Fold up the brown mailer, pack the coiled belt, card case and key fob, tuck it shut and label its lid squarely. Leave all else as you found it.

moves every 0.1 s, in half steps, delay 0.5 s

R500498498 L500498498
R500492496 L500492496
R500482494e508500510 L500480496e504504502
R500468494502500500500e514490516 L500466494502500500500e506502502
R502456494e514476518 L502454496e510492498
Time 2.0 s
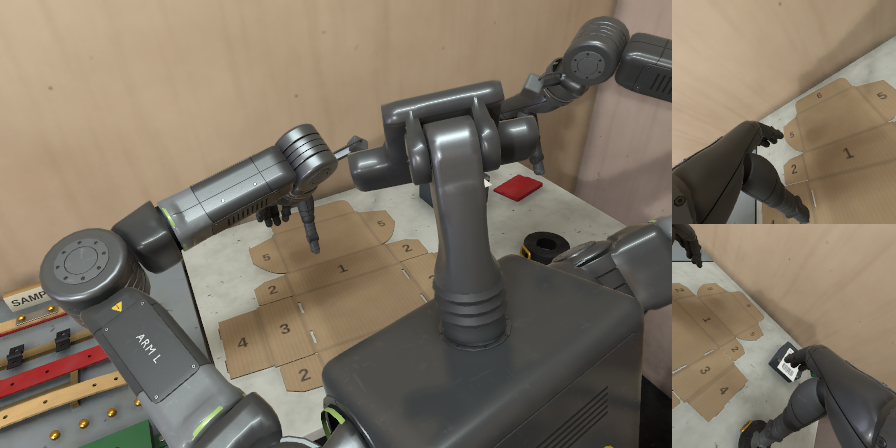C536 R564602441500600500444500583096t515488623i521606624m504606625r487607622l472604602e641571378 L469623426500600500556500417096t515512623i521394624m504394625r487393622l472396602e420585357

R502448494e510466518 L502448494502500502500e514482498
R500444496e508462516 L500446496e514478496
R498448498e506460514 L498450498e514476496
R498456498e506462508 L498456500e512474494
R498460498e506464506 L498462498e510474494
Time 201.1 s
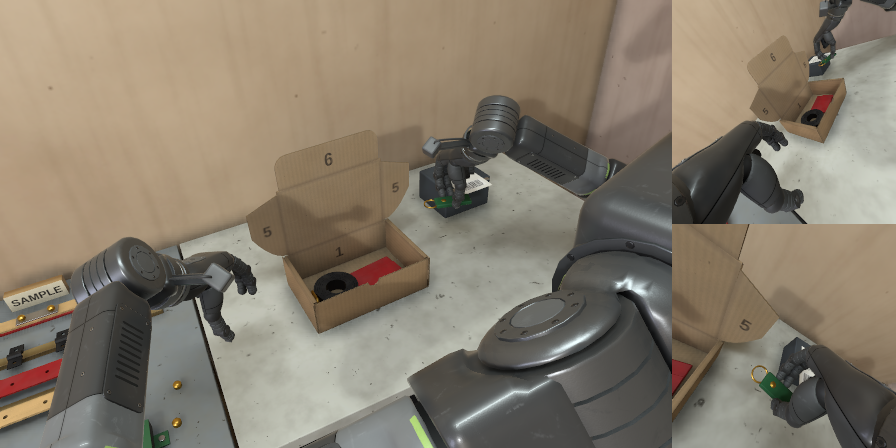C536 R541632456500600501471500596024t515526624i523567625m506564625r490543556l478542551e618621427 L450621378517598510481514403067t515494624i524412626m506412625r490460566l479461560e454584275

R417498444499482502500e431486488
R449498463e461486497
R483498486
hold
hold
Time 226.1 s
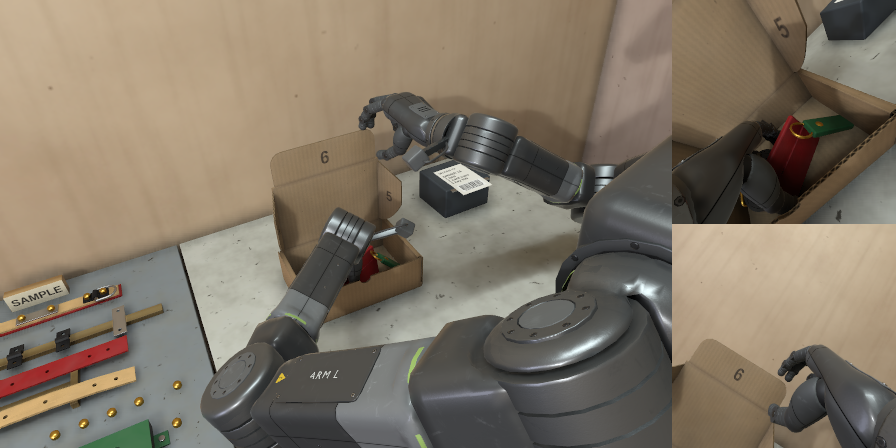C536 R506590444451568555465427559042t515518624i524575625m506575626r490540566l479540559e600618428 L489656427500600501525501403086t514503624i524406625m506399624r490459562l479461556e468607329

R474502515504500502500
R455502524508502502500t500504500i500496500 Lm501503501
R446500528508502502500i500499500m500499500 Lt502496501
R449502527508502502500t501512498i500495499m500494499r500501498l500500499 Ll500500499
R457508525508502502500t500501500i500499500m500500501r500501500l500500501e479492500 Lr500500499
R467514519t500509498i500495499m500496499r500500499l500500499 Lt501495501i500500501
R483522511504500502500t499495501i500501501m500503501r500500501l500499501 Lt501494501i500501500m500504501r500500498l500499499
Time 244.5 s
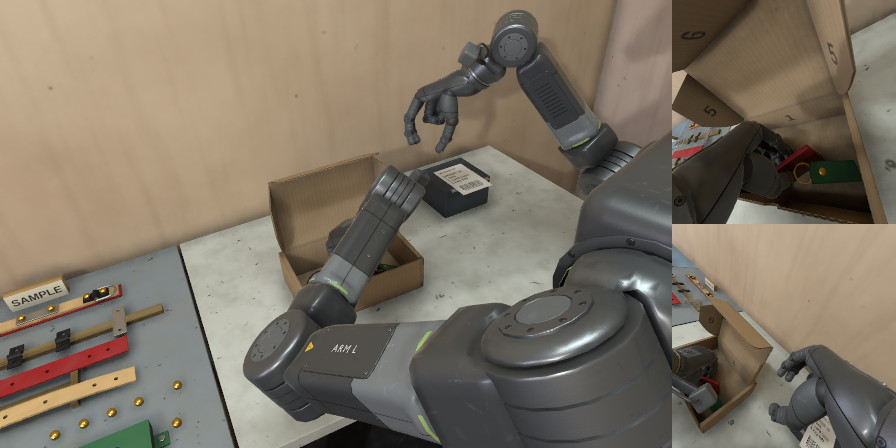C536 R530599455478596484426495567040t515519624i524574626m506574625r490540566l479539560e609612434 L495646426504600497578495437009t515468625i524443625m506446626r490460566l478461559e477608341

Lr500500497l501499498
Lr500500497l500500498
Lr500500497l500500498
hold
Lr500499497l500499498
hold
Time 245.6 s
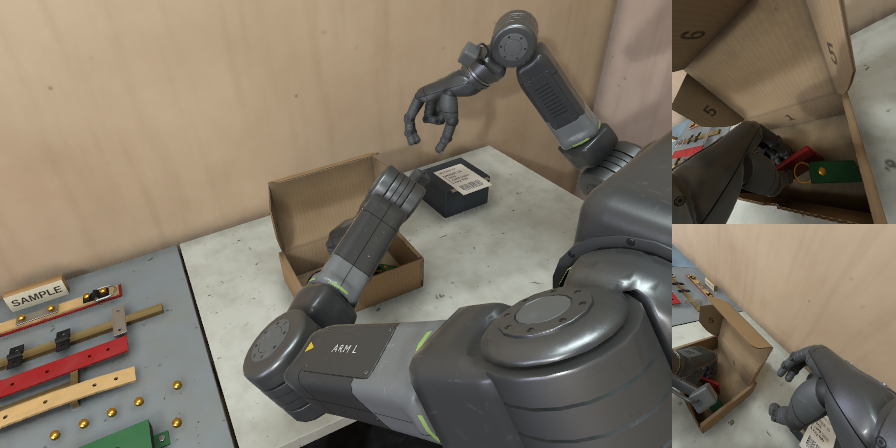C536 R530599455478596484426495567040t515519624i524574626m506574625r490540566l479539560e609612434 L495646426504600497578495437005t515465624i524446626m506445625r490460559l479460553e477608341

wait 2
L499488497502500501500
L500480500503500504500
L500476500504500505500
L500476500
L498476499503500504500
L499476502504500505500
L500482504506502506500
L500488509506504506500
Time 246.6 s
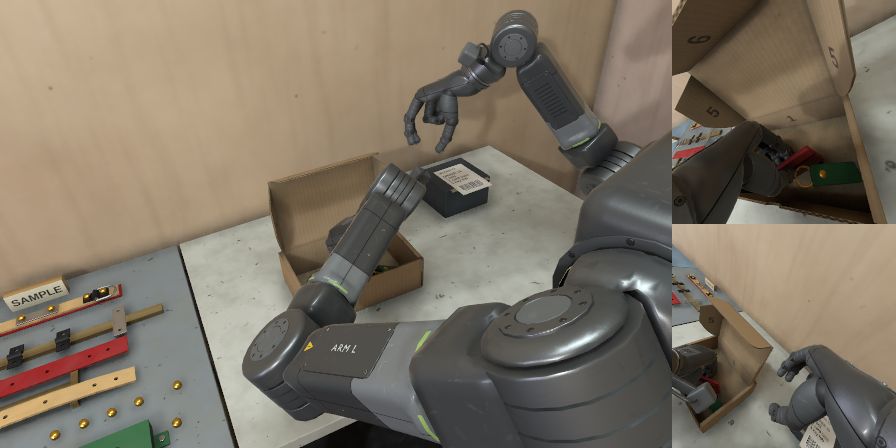C536 R530599455478596484426495567040t515519624i524574626m506574625r490540566l479539560e609612434 L495644426503600497578496437004t515465624i524446626m506446625r490458556l478458551e477607341

L501494512505506507500
L500496513507506508500
L501498514507506508500
L501498514508506507500
L501498514508506507500
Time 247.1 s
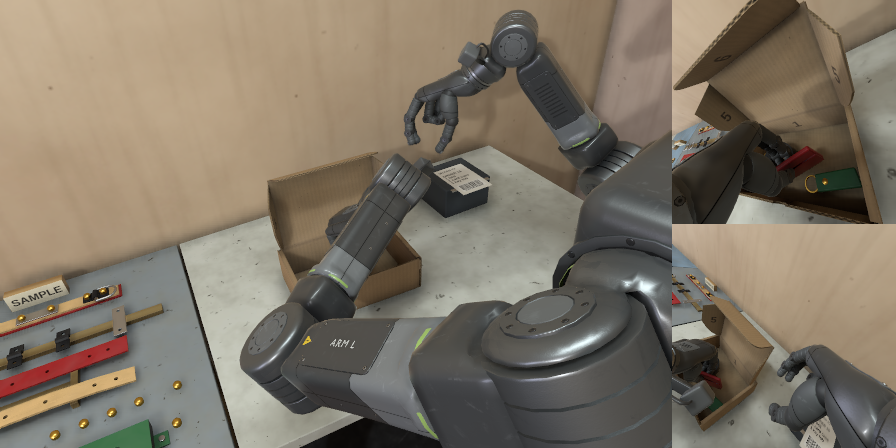C536 R530599455478596484426495567040t515519624i524574626m506574625r490540566l479539560e609612434 L495639427499600501578501437004t515465624i524446625m506446625r490458556l478458551e476606342

L500498513508506507500e497492505
L500498513507506508500e497492505
L498496512505506507500
L500496509504504505500
Lt503487496i498508497m500505498r500499500
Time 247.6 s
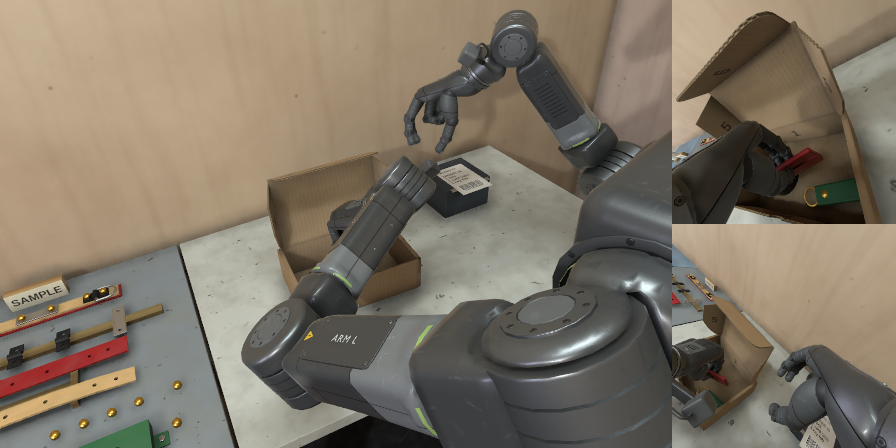C536 R530599455478596484426495567040t515519624i524574626m506574625r490540566l479539560e609612434 L495639431493600507574510433004t515465624i524446625m506446625r490458556l478458551e477605343

hold
hold
hold
L505498503507512504500
L509500509515524510500
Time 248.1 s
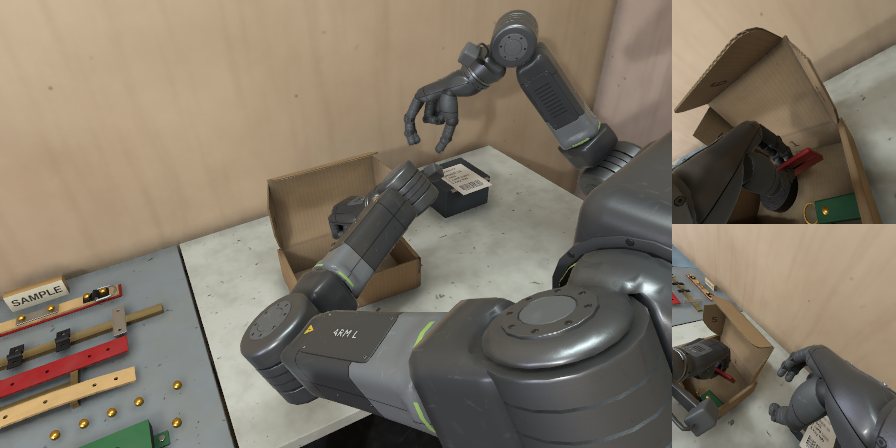C536 R530599456478596484426495567040t515519624i524574626m506574625r490540566l479539560e609612434 L494639435487598512570517430004t515465624i524446625m506446625r490458556l478458551e477604344

L511500513518530512500
L511500513518530512500
L512500511518528512500
L510504510517526511500
L508506507516520509500
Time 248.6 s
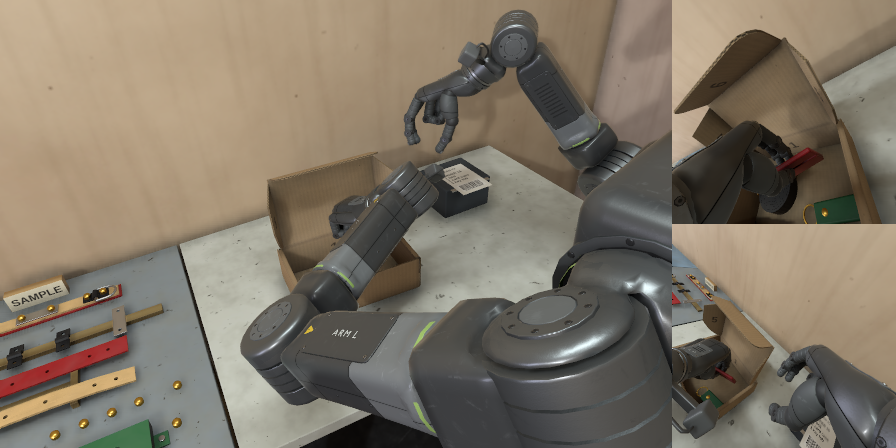C536 R530599456478596484426495567040t515519624i524574626m506574625r490540566l479539560e609612434 L495639436487598514567519429004t515465624i524446625m506446625r490457556l478458551e476604343

L503510504514514508500
L502514501512508507500
L501514498511504506500
L502516496512502504500e501512489
L500516496512502504500
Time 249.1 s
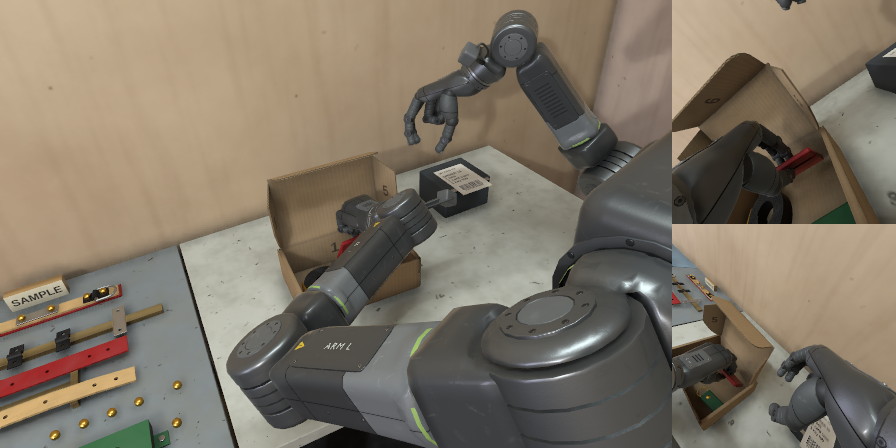C536 R530599455478596484426495567040t515519624i524574626m506574625r490540566l479539560e608612434 L498639440482593533545537419004t515465624i524446625m506446625r490457556l478458551e473606338

L499518497512502504500
L499514497510502503500
L501508498507502504500
L501502498
hold
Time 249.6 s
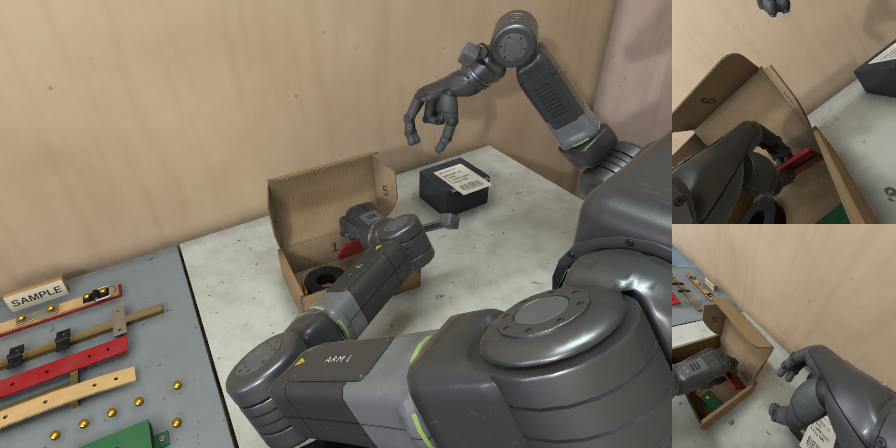C536 R530599455478596484426495567040t515519624i524574626m506574625r490540566l479539560e608612434 L498643442480588544536548420004t515465624i524446625m506446625r490457556l478458551e473609334

hold
hold
L498504499496500498500t501493498i499504498m500503499
L496510503495500497500t501500500i500501500m500501500
L496512503493500496500t500501500i500499500m500499500
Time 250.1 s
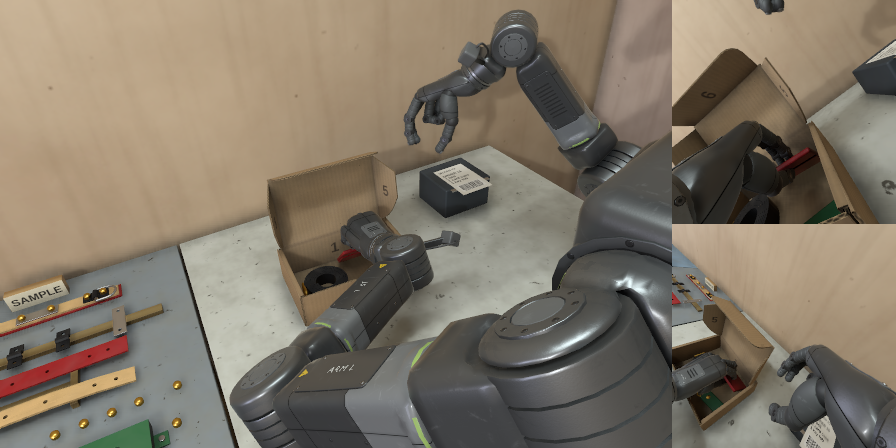C536 R530599455478596484426495567040t515519624i524574626m506574625r490540566l479539560e608613434 L498646442478584550533555423004t515465624i524446625m506446625r490457556l478458551e474612332

L497512501491500495500t500501500i500498500m500498500
L499514497489500494500t500501500i500497500m500497500
L499516497488500496500t500502500i500497500m500496500
L500514496488500496500t500508499i501488500m500489500r500502503l500501501
L501514494487502495500t500513499i501481500m500482500r500503504l501502505
L502508492483502493500t500519498i499476498m499478499r500503504l500501504
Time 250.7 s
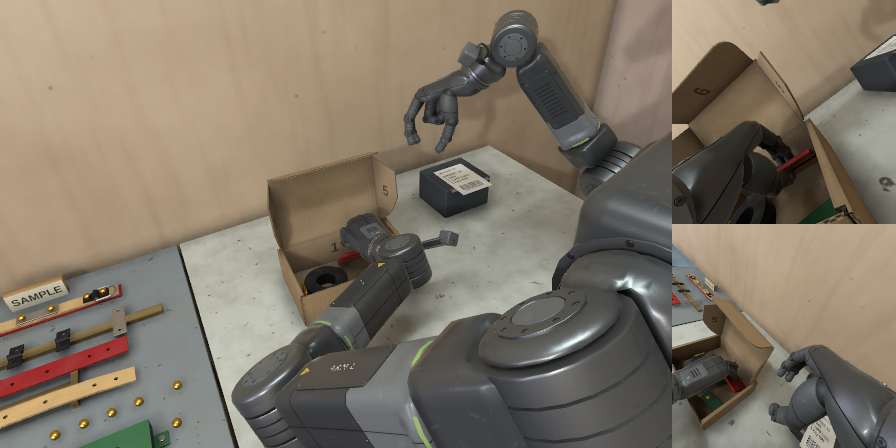C536 R530599455478596484426495567040t515519624i524574626m506574625r490540566l479539560e608613434 L498648442479586547534552422007t515467625i524446626m507445625r490457556l478458551e474612332

L503502490481504492500t500518500i498480499m500482500r500501505l500501503
L503498486481504492500t500511500i499490500m500491500r500500504l500500502e485474510
L503498486483506493500t500507501i500497501m500497501
L500492487487512495500i500501501r500500502l500500502
L498486487490518497500t499504500r500500502
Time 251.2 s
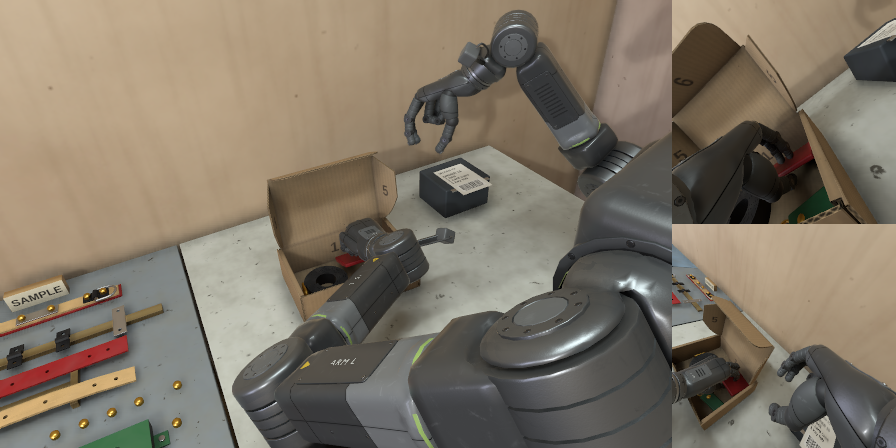C536 R530599455478596484426495567040t515519624i524574626m506574625r490540566l479539560e608613434 L498653442483591538536542417027t515475624i525434625m507434625r490459559l478459553e474611334

L498480487493524496500t500499500i500501500r500500502l500500502
L500480487495524497500t500497500
L499484490498516499500t500496500l501500501
Ll501501501
hold
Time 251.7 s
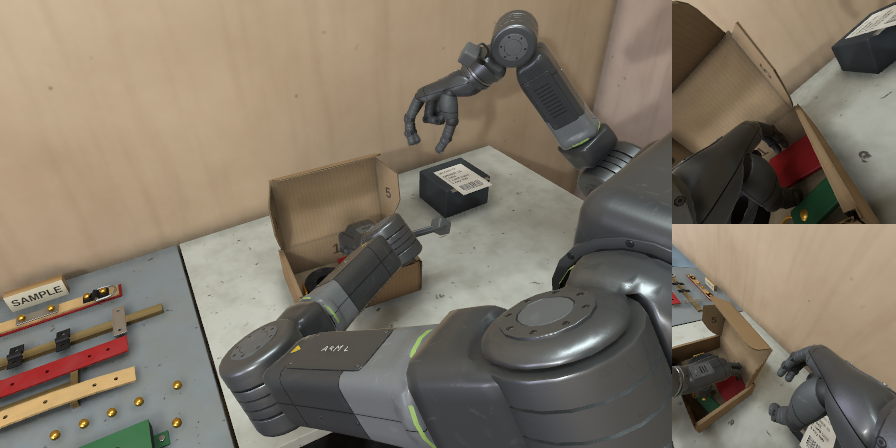C536 R530599455478596484426495567040t515519624i524574626m506574625r490540566l479539560e608613434 L499653439491596525533527409061t515492624i524416625m506417625r490460564l478460557e471605336

hold
L502498496498506499500t500506500i500494500m500494500
L504500493496512500500t500510500i500489500m500490500
L503500490496516500500
L503500490496518500500i500495500
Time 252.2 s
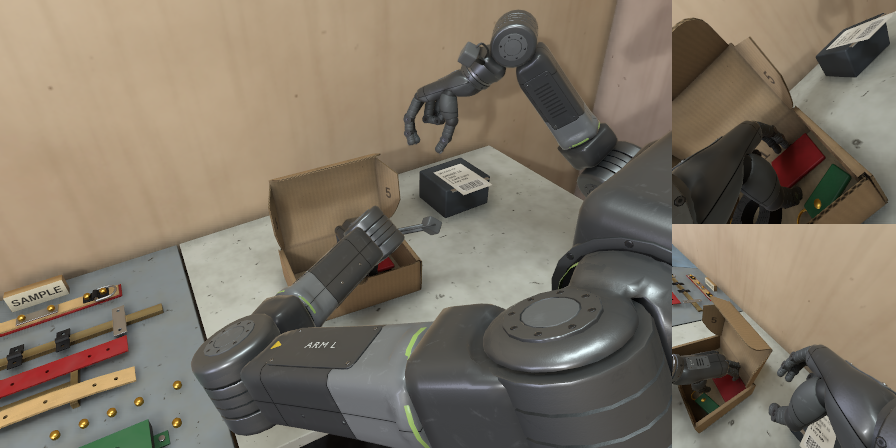C536 R530599455478596484426495567040t515519624i524574626m506574625r490540566l479539560e608613434 L498650436495597522519523405058t515490624i524417625m506417625r490460566l479460559e466600333

L503500490496518500500
L505498491496516500500
L505498491496516500500
L505498491496516500500e490476501
L503500490497516501500e490476501
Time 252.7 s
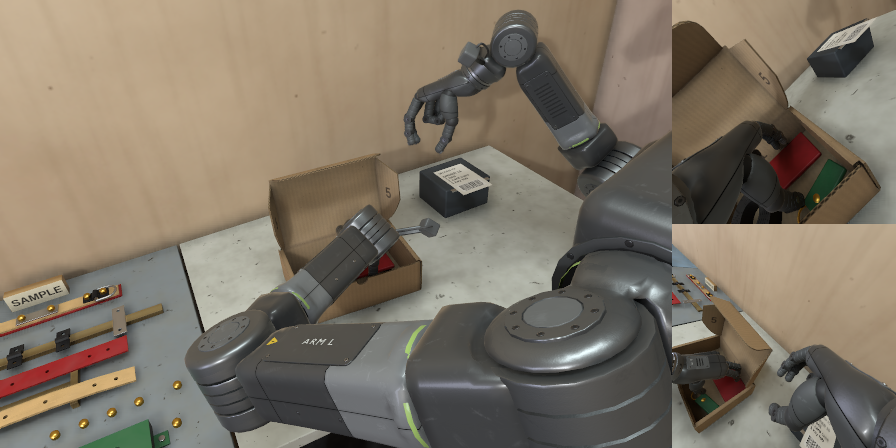C536 R530599455478596484426495567040t515519624i524574626m506574625r490540566l479539560e608613434 L499650435498598520511520403076t515498624i524407625m506408625r490460566l479461560e465598333

L503500490498516499500
L502502492496516498500
L501502494496512498500
L502506496498508499500
L502512496
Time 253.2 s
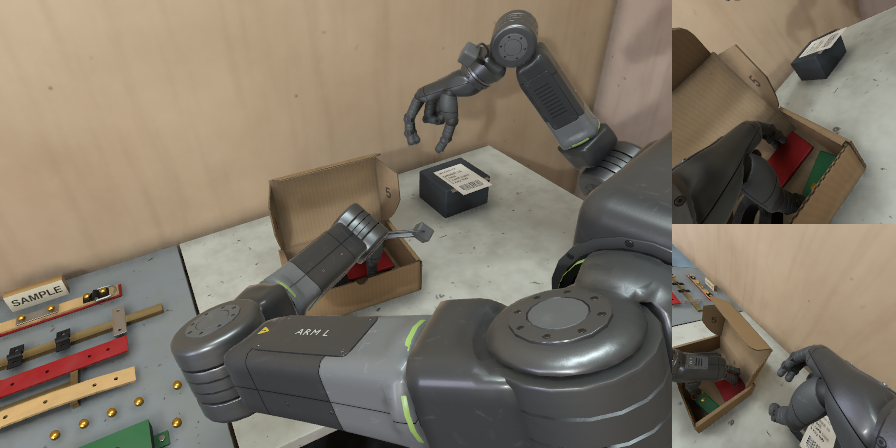C536 R530599455478596484426495567040t515519624i524574626m506574625r490540566l479539560e608613434 L501651433500599516496516401078t515500624i524407625m506407625r490460566l479461560e462594333

L502516496
L499514497
L496508498
L491500500
L487500500
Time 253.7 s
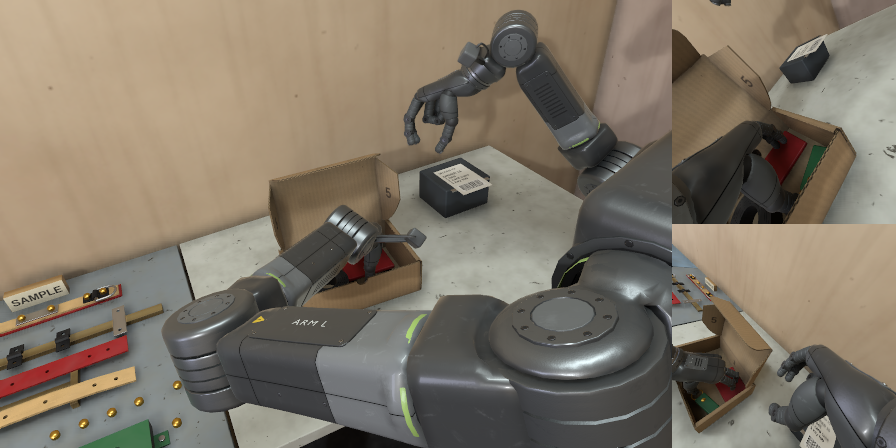C536 R530599455478596484426495567040t515519624i524574626m506574625r490540566l479539560e608613434 L501652432502599514486514402078t515500624i524407625m506407625r490460566l479461560e461590333

L487500500
L487500500
L488498501t498500500
L492490498502498501500
L496480498502496501500
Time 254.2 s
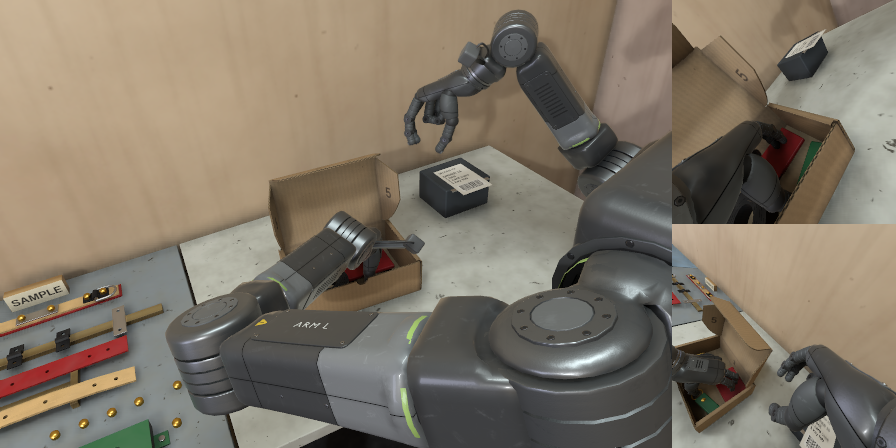C536 R530599455478596484426495567040t515519624i524574626m506574625r490540566l479539560e608613434 L500655432502599514485514402078t516500624i524407625m506407625r490460566l479461560e461591333

L501472498502496501500
L501472498502496501500
L500472496503494499500t501500500
L499474497
L499482497
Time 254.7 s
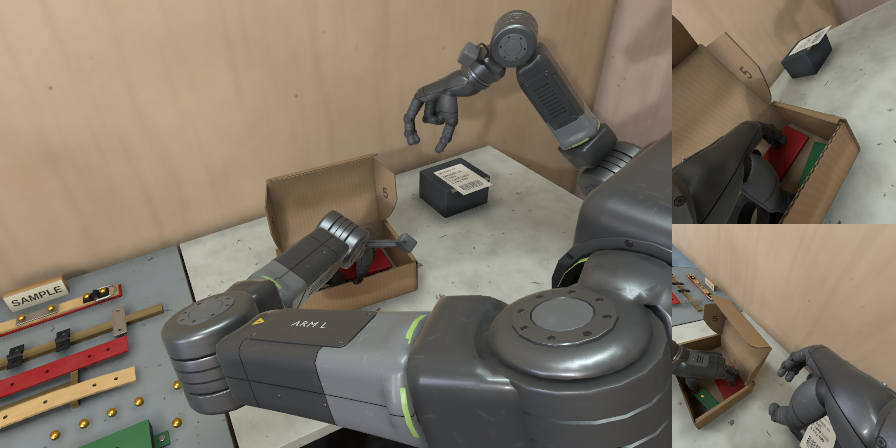C536 R530599455478596484426495567040t515519624i524574626m506574625r490540566l479539560e608613434 L497654432502599514487514402078t515500624i524407625m506407625r490460566l479461560e461590333

L501492498
hold
hold
L483494493502492501500
L466490486502486501500
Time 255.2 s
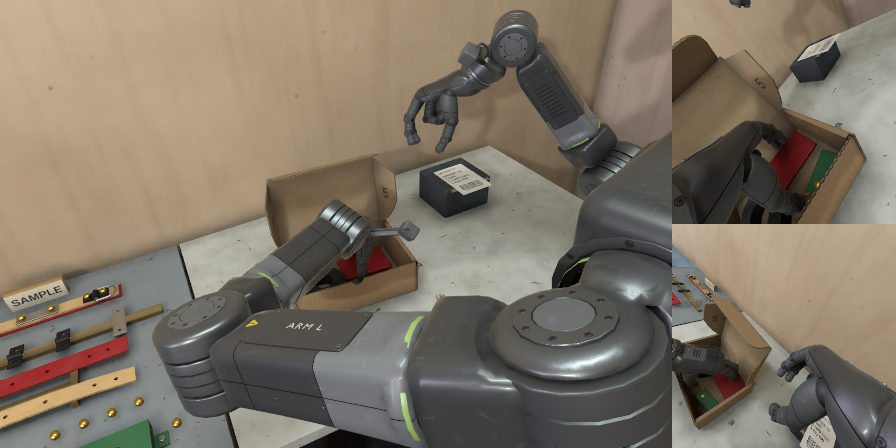C536 R530599455478596484426495567040t515519624i524574626m506574625r490540566l479539560e608613434 L497647432502599516490516402078t515500624i524407625m506407625r490460566l479461560e460589331

L455488482501484498500
L455486482501486498500
L457486483502486501500e488490475
L461488483502484501500e489492478
L475490479502486501500
L491496475500490500500
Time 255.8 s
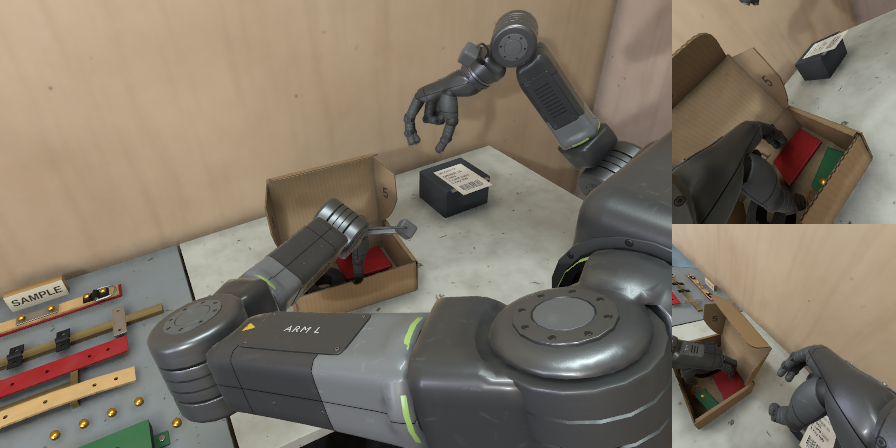C536 R530599455478596484426495567040t515519624i524574626m506574625r490540566l479539560e608613434 L494646431500599516495516401078t515500624i524407625m506407625r490460566l479461560e459589329

R501496498 L506496472500492500500
L513498468500492500500
L517498468500492500500
L517498468500492500500
L517498468500494500500
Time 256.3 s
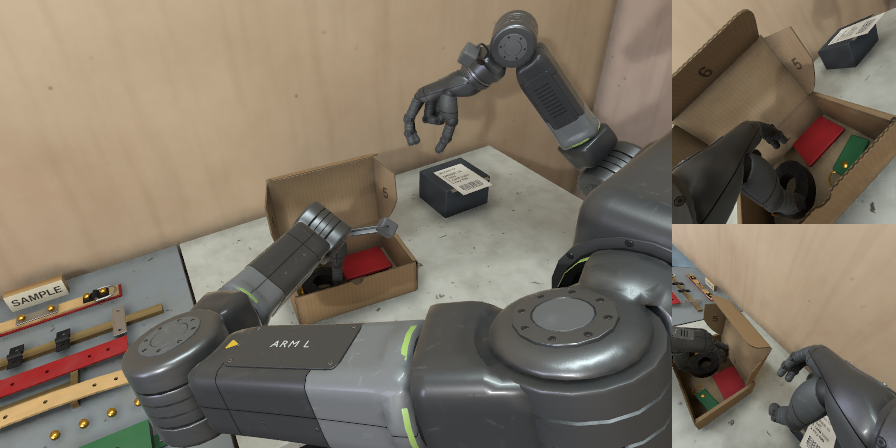C536 R530599455478596484426495567040t515519624i524574626m506574625r490540566l479539560e608613434 L483644427498598517508517402078t515500624i524407625m506407625r490460566l479461560e456588323

L513494471500494500500
L505476482
L498456492
L487448491
L479452475500502496500e483462473
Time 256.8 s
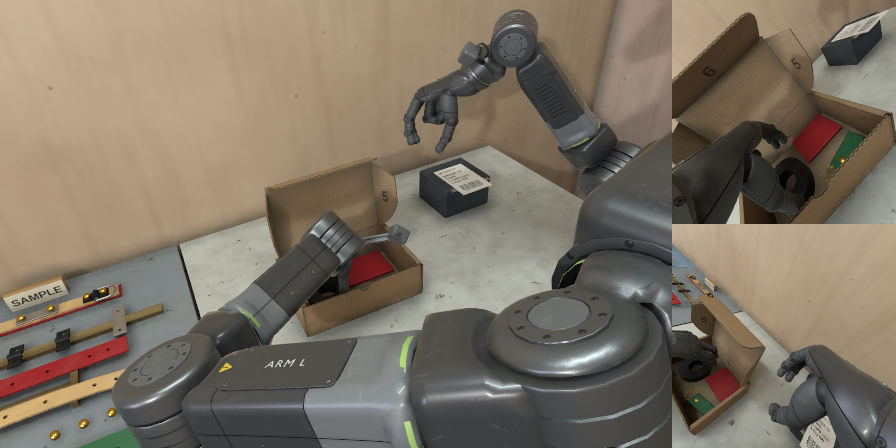C536 R530599455478596484426495567040t515519624i524574626m506574625r490540566l479539560e608612434 L486643420497598517515517403078t515500624i524407625m506407625r490460566l479461560e455590317

L468464451499504490500
L459476428498506487500
L449482422496506486500
L443482428493508487500
L434480446490512485500
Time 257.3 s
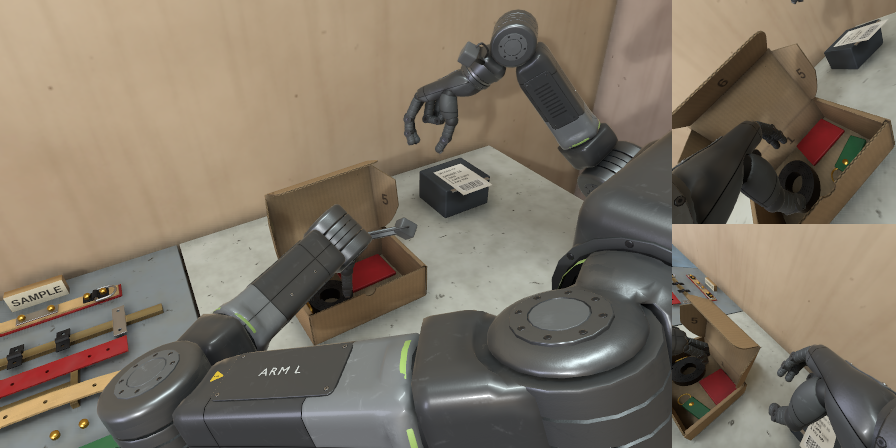C536 R530599455478596484426495567040t515519624i524574626m506574625r490540566l479539560e608612434 L487637415497598517518518403078t515500624i524407625m506407625r490460566l479461560e453588314

L423478461485512485500
L414476469484512484500
L419476474485514485500
L450482484490510490500
L483490493
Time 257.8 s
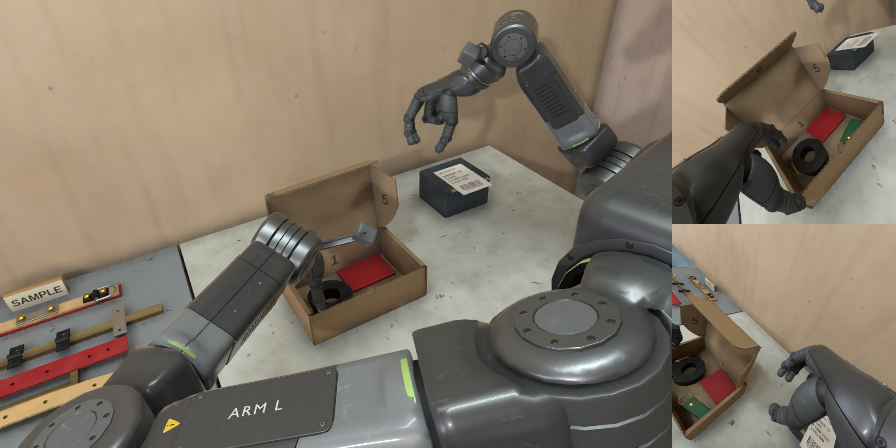C536 R530599455478596484426495567040t515519624i524574626m506574625r490540566l479539560e608613434 L476630399507599514514513402078t515500624i524407625m506407625r490460566l479461560e449578294

L503498499
hold
hold
hold
hold
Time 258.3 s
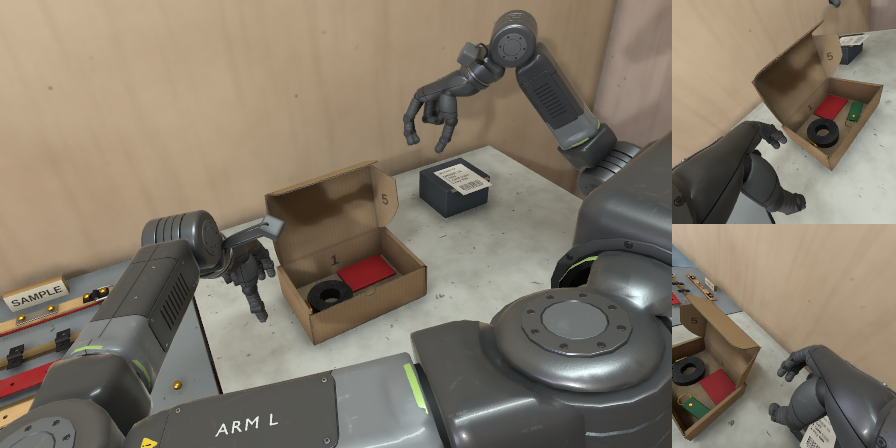C536 R530599455478596484426495567040t515519624i524574626m506574625r490540566l479539560e608612434 L457625391520598502505500400078t515500624i524407625m506407625r490460566l479461560e449572289

L504498500
hold
hold
hold
R489510503496498500500t500499500i500501500m500501500 L486488522502502496500t500494500i500506500m500505500
R478522506494494499500 L471480546501502494500t500489500i500511500m500511500e497496548
